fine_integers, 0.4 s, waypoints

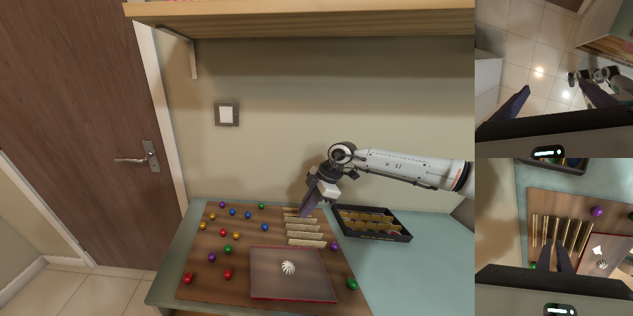R 447 -402 68, 10 21 -97, -90 44 0, 14. L 271 400 195, 0 0 -100, 0 -100 0, 128. Base. Head -21 30. Camera 155 -32 533, 81 -31 -50, -36 -93 0
44726,-40205,6833,-15507,24897,1882,1375,27074,39989,19523,31411,17,-8,12800,0,0,0,-3668,5225

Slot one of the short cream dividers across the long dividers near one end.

44635,-40257,3396,-15481,24855,1887,1375,27062,39965,19583,31410,20,11,12800,0,-1,1,-3652,5234
